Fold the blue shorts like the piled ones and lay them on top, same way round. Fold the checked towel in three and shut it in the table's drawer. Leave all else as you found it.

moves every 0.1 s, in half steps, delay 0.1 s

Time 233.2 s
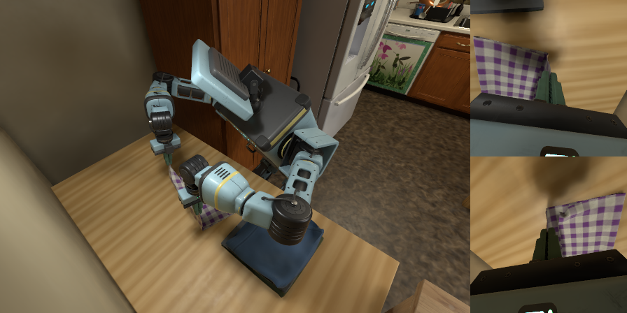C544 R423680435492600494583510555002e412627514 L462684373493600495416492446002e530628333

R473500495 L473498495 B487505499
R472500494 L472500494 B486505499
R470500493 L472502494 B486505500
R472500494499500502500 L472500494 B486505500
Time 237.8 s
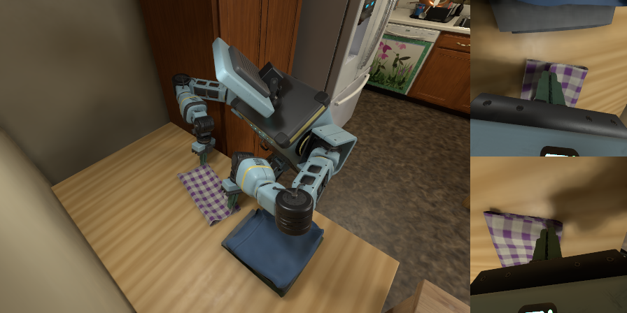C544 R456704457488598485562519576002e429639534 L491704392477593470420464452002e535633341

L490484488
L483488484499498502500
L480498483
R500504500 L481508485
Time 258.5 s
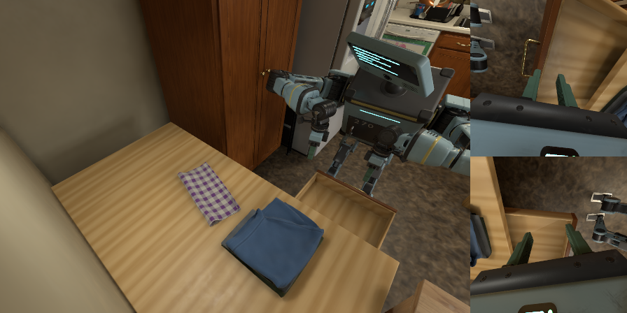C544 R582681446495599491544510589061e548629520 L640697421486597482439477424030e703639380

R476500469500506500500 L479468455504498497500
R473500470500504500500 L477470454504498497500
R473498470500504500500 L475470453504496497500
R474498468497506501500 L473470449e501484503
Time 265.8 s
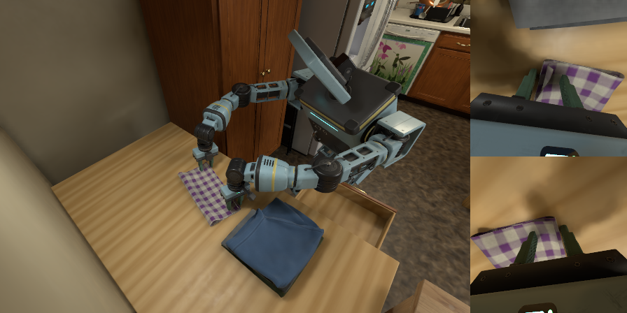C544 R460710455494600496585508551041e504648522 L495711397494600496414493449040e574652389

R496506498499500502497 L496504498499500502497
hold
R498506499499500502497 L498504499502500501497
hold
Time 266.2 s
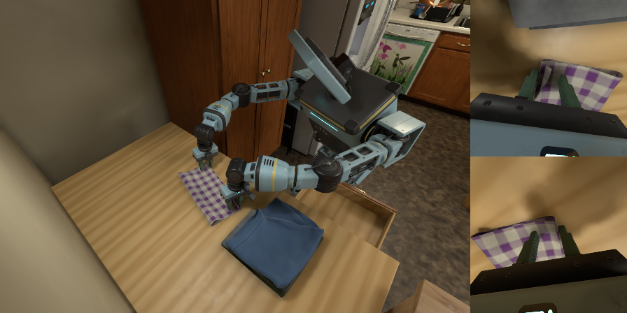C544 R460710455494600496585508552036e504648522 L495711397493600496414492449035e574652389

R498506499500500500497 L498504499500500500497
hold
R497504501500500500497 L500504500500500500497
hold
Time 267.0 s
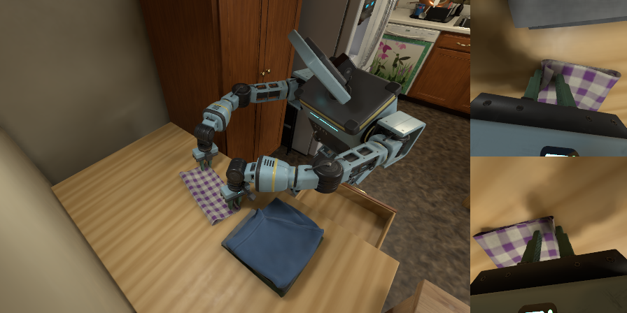C544 R459710455493600496585508552025e504648521 L494711397493600496414492449024e574652388

R500504500500500500497 L498504499500500500497
hold
R500504500500500500497 L501504498500500500497
hold
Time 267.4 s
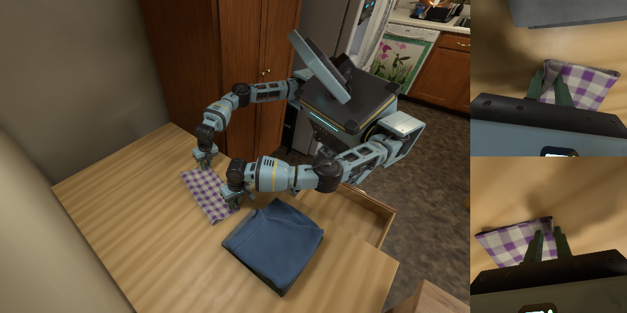C544 R460710455493600496585508552020e504648522 L494711397493600496415492449020e574652389

R498504499501500498497 L499504497501500498497
hold
R500504500500500500497 L500504500500500500497
hold
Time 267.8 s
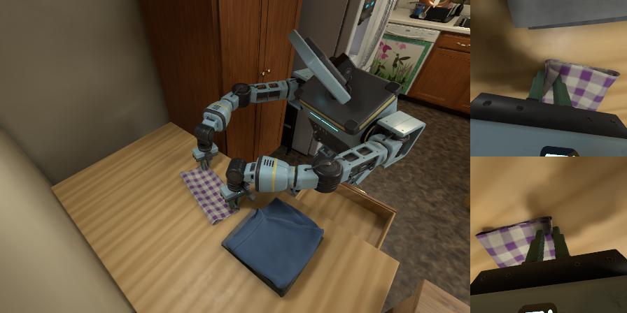C544 R459710455493600496585508552016e504648522 L494711397493600496414492449015e574652389

R498504499500500500497 L499504497500500500497
R498504499501500498500
R500506500501500498497 L499506497501498498497
hold
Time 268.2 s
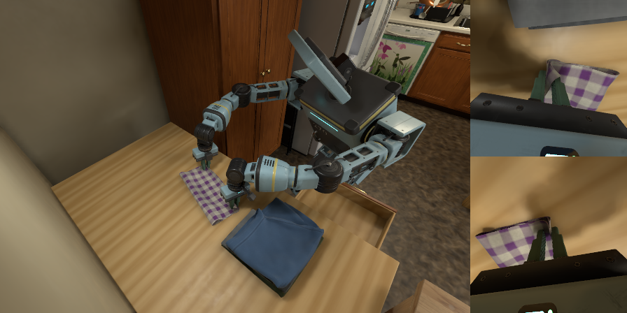C544 R459710455493600496585508552012e504648522 L494711397493600496415492449011e574652388

R498506499500500500497 L500506500500500500497
hold
L499506497501500498497
hold
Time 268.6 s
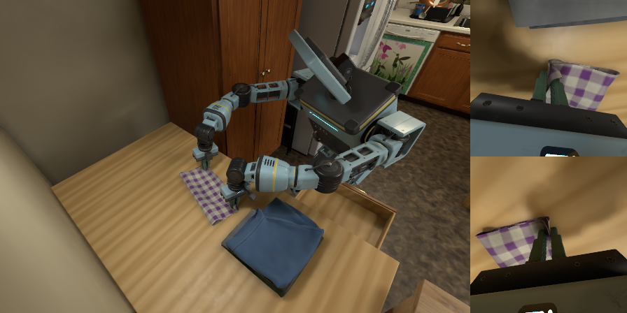C544 R459709455493600496585508551010e504648522 L494711397492600496415491449006e574652388

R500508500501500498497
R500508500501500498506
R497510501501500498506
R497510501500500500506
hold
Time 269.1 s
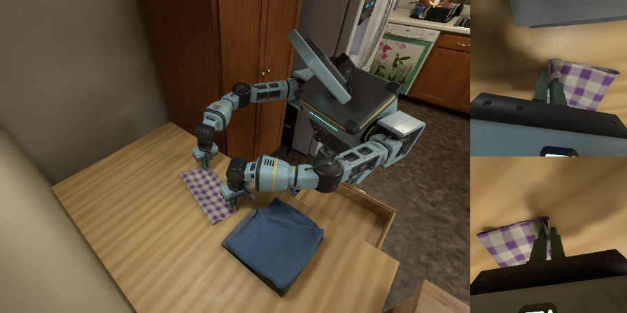C544 R460709455493600496585508551008e504647521 L494711397493600496415492448006e574652389

hold
hold
R496498500501500498505 L498496495498500499500
R494484499 L497482492
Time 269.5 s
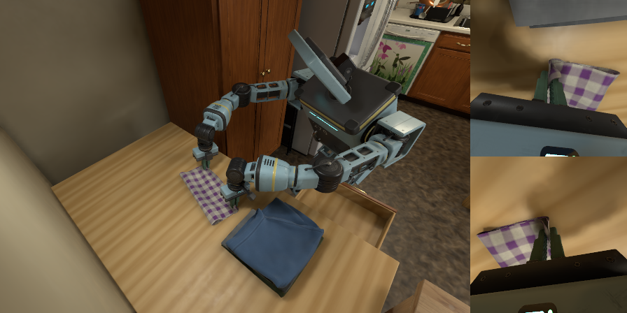C544 R460709455492600496585509551008e504647522 L494710397493600496415492448006e574652389

R492468498498500499505 L496466491497500501500
R492454498497500501505 L495452493497500501497
R494444499498500504500e502466501 L497444496497500501500
R498444499 L500444500498500504500
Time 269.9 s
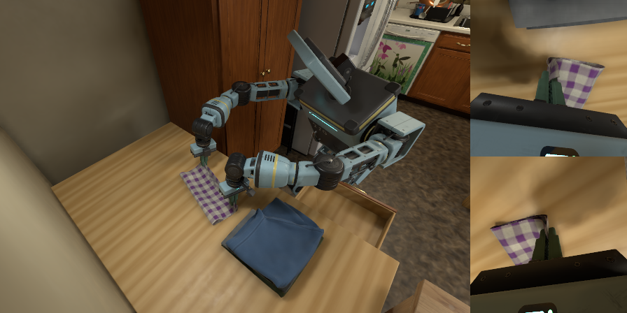C544 R458701454492600495585509551003e504645522 L493702396492600495415491449003e574648389

R500446500498500504500 L503446499498500504505
R502446501498500504500 L503446499496500503500
R503446504498500504500 L502446501496500503500
R504446502498500504500 L504446502498500504500
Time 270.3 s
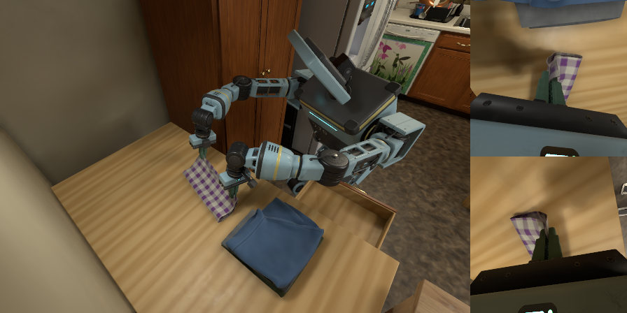C544 R458689454490599493585512551003e505638523 L494690396490599493415487449003e575641388

R504446502498500504500 L505446503498500504500
R504448505498500504500 L507448504498500504500
R506450506498500504500 L508450506498500504500
R510450507498500504500e504470514 L510450507
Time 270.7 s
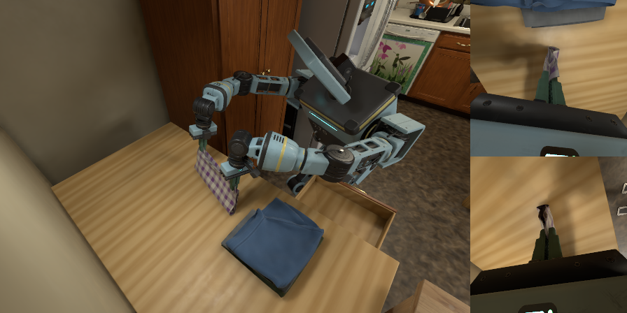C544 R459677455487599492585515551003e505633525 L495678397487599491415484449003e576635387

R514450507e506468514 L514450507498500504500
R516450508498500504500 L516450508
R519452510 L519452510496500503500
R522452514498500504500 L522452514496500503500
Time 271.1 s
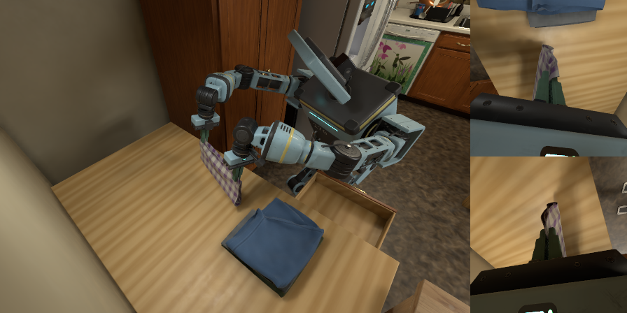C544 R462666457484598490584518551003e506627529 L498667399484598490416482449003e579629385

R524452515498500504500 L524452515498500504500
R524454515 L527454514
R520464513499500502500 L523464512499500502500
R515474510 L516474508
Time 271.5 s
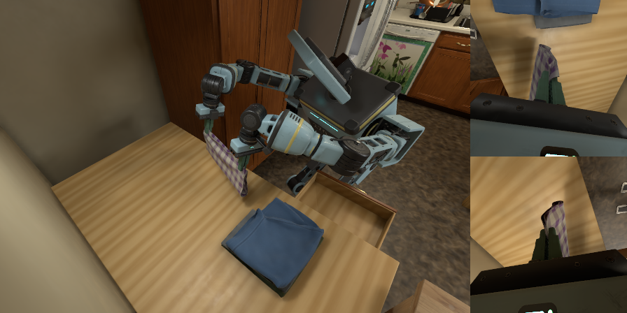C544 R468656460482598489584521551003e507622534 L503657402482598489416479450003e582624383

hold
R502496501 L502496501
hold
hold
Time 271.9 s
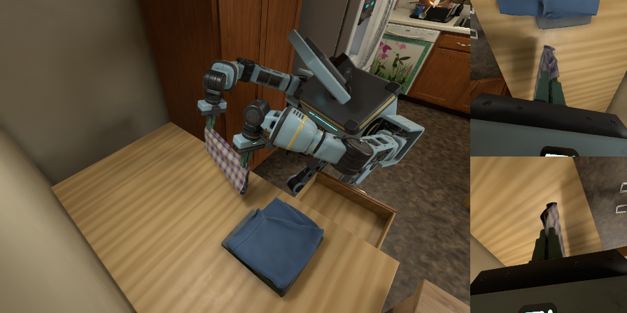C544 R469654461482598489584521551003e508621536 L505655403482598489416479450003e583622382

hold
hold
R500502500 L502500501
R502502501
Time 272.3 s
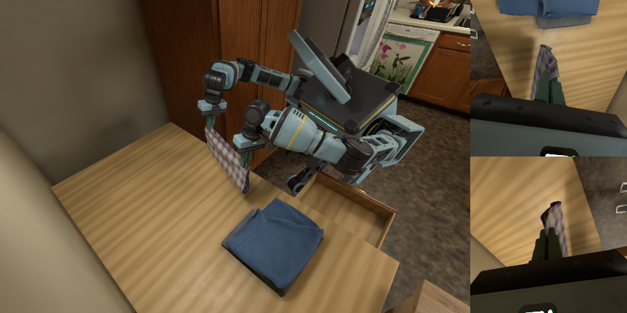C544 R469654461482598489584521551003e508621536 L505655403482598488416479450003e583622382

hold
hold
hold
hold
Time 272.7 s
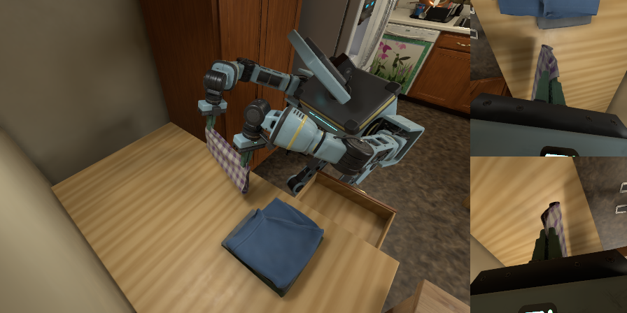C544 R469654461482598489584521551003e508621536 L505655403482598488416479450003e583622382

hold
R499500502499500502500
hold
hold
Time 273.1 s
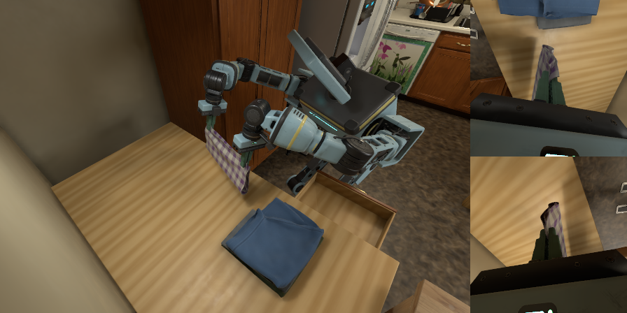C544 R469654461481598489583522551003e508621536 L505655403482598489416479450003e583622382

hold
hold
hold
hold
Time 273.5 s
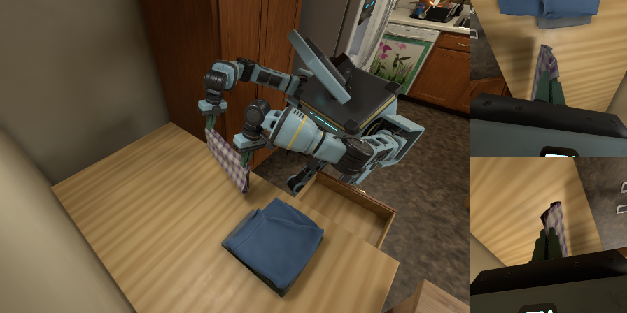C544 R469654461481598488583522551003e508621536 L505655403482598489416479450003e583622382

hold
hold
hold
hold
hold
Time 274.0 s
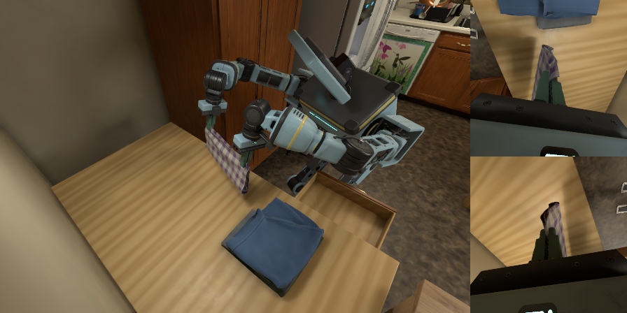C544 R469654461481598488583522551003e508621537 L505655403482598489416479450003e583622382

hold
hold
hold
R500500500500500500504 L500500500499500502504
hold
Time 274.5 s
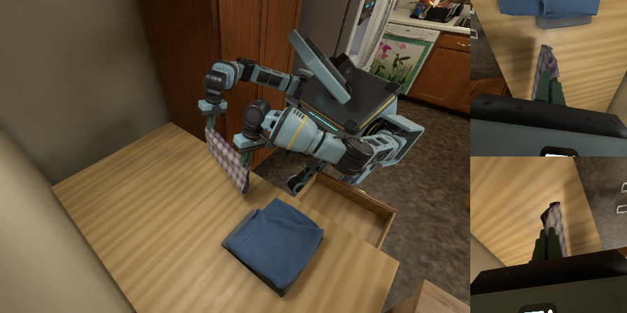C544 R469654461481598488583522551003e508621537 L505655403482598488416478450003e583622382

L501500498
hold
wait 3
B497502503
B489506511
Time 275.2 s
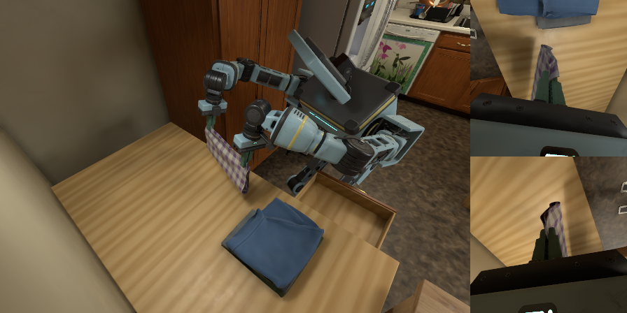C544 R469654461482598488583522551003e508621536 L505655403481598488416478450003e584622382

B477511522
R507494499 B466517534
B457522543
B450525549
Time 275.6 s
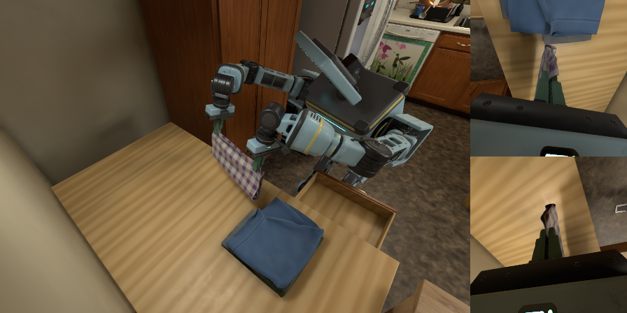C544 R481654452483598487580521556003e515621529 L520655396482598487420478445003e601622379

B446526553
B445527555
B446526554
B450524549
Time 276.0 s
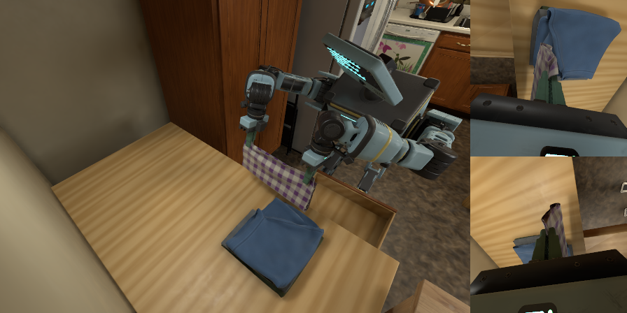C544 R516654430485598485570522568003e537621511 L563655381484597484430478433003e645622377

B458521542
L496502503499500497500 B467516533
B478511523
L494502499 B490505511
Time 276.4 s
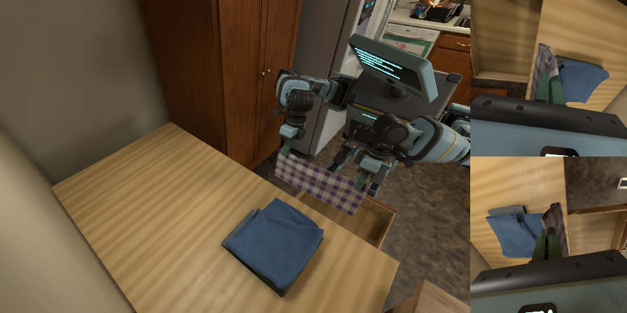C544 R547653417486598483561522576003e556621500 L601654374486597482439478424003e681622382

hold
hold
hold
hold
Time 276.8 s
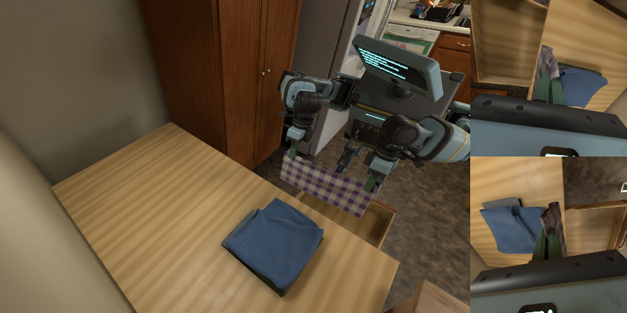C544 R550654415487598483559522578003e559621499 L605655374488598482440478423003e686622383

hold
hold
hold
hold
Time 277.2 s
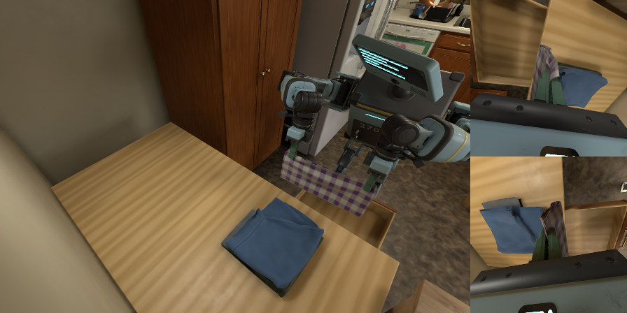C544 R551654415487598482559522578003e559621499 L605655374487598482440478423003e686622383

hold
hold
hold
hold
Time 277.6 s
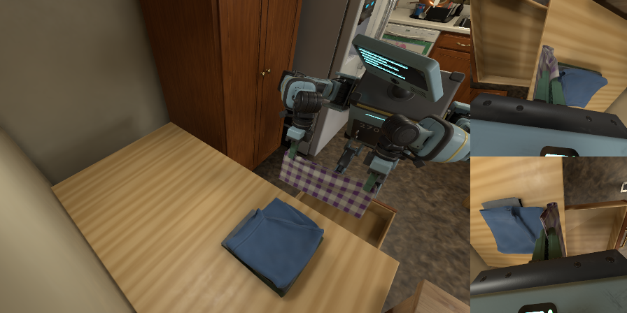C544 R551654415487598482559522578003e559621499 L605655374487598482440478423003e686622383

hold
hold
hold
hold
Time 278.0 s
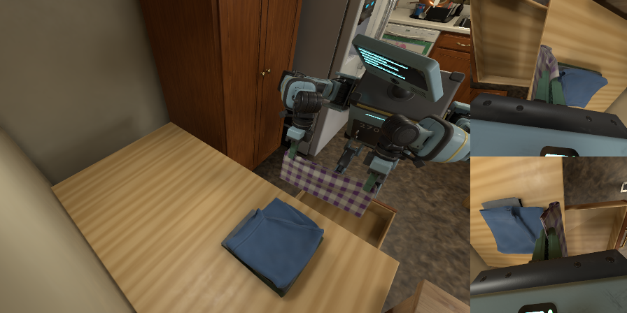C544 R551654415487598482559522578003e559621499 L605655374487598482440478423003e686622383

hold
hold
hold
hold
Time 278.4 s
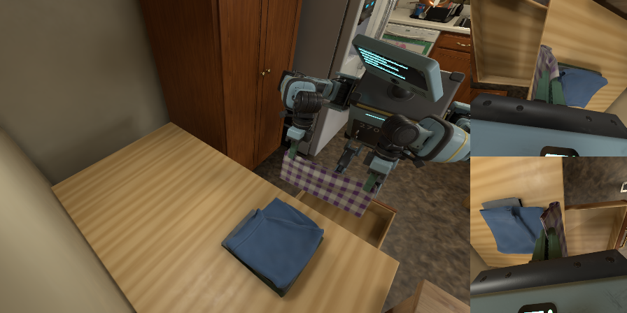C544 R551654415487598482559522578003e559621499 L605655374487598482440478423003e686622383

R514502496 L513502493
R530504491500502500500 L525504486
R546508486 L538508479501502498500
R552512482503502499500 L546512477503504499500
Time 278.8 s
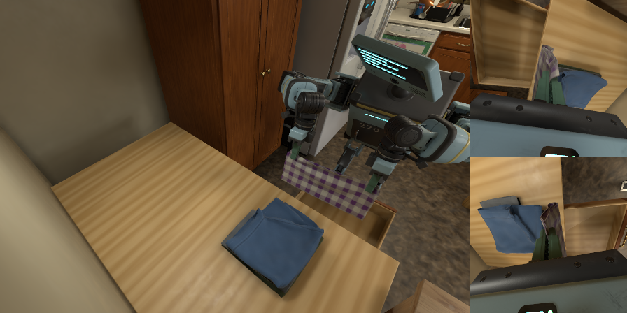C544 R554654414487598482560522577003e559621498 L608655372487598482440478423003e689622381

R552516482503504499500 L546516477
R550520486 L543520478501502498500
R547522489500502500500 L540522480501502498500
R541524490501502498500e507500488 L536522483501504498500
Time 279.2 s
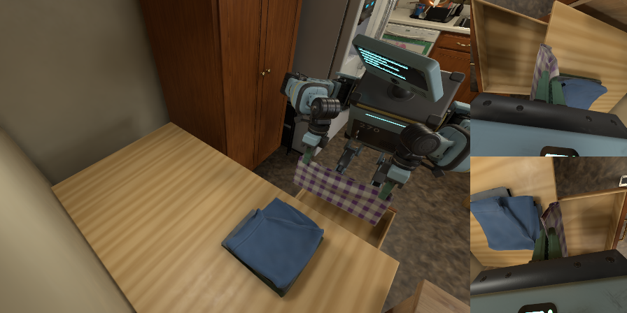C544 R565658411487598484562521576003e561621494 L618659367487598483438479424003e698625375

R536526492501502498500 L532524487
R532526494501504498500 L528528490503502499500
R523530499 L521530495
R517530502501502498500 L516528499502502501500
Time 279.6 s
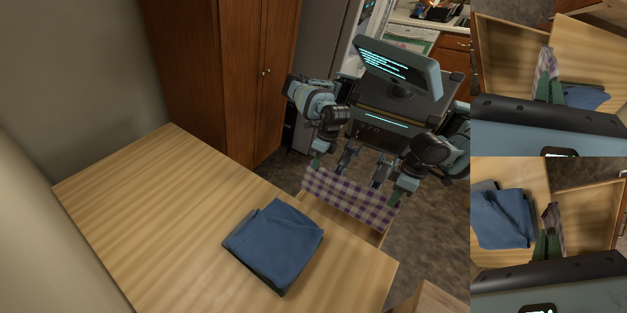C544 R573663409487598485564520575003e562622491 L625664364488598485436480425003e706628371

R512530507501502498500 L512530504503502499500
R511534508 L508534506
R509538509503500499500 L508538506501500498500
R505542507504500497500 L506542506501500498500
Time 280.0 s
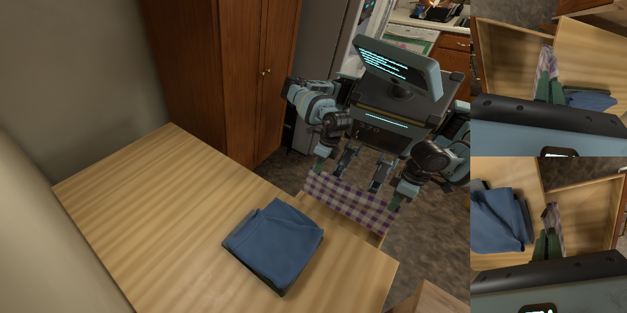C544 R577670410488598486565519574003e561625491 L627671365488598486435482426003e709632370

R505546507e495514502 L505546507504500497500
R505548507501500498500 L505548507
R504540505501500498500 L504540505
R504528502 L503528504
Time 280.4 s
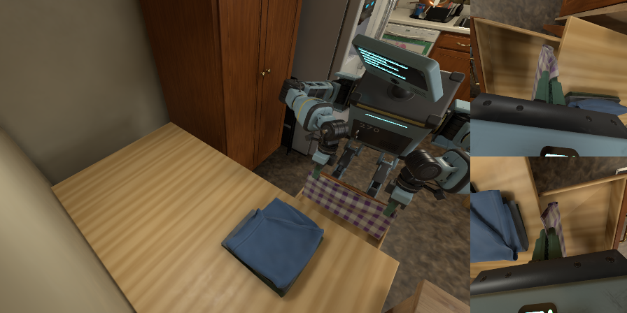C544 R578680412489599487565517574003e560629492 L629681367489599488435484426003e711637368

R501514503 L502514501501500498500
L502504501
hold
hold
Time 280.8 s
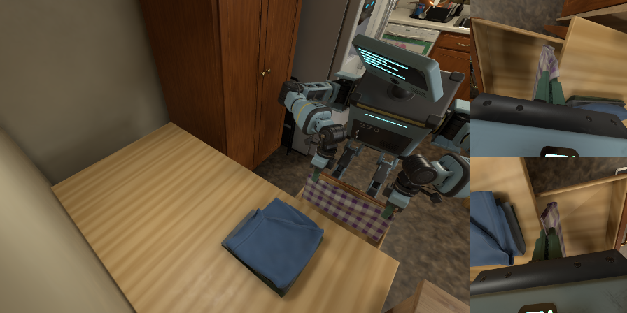C544 R578684412489599488565516574003e559631492 L629685367490599488435485426003e711639368

hold
hold
R498500499 L498500499
R499500497
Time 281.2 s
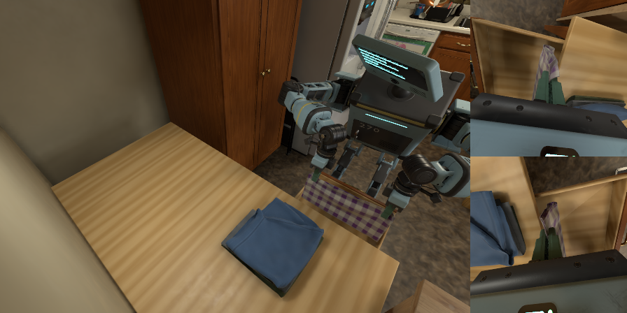C544 R578684412490599488565516574003e559631492 L629685367490599488435485426003e711639368

L498500499
R500500500
hold
hold
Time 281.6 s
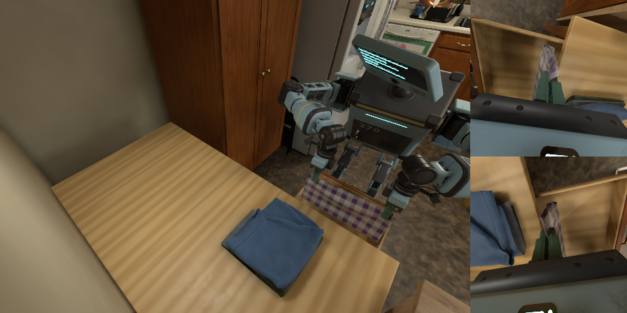C544 R578684412490599488565516574003e559631491 L629685367490599488435485426003e711639368

hold
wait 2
R500510500503500499500 L500510500
R500522500503498499500 L500520500
R499532502 L501532498
